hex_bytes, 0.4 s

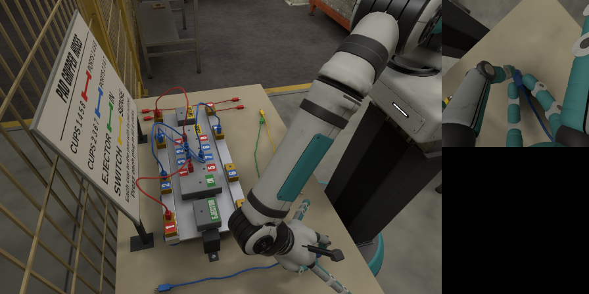R 230 628 251, 67 73 12, -72 69 -13, 17, tips 0 -14 147, 111 -36 131, 12 12 148, -12 12 148, -113 -37 129. Base. Camera 668, 1 73 69, 100 -1 0

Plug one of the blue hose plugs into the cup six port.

804733731800800800FEA8008008008008008007E27FA7E881C7FC7EA800800800800800800
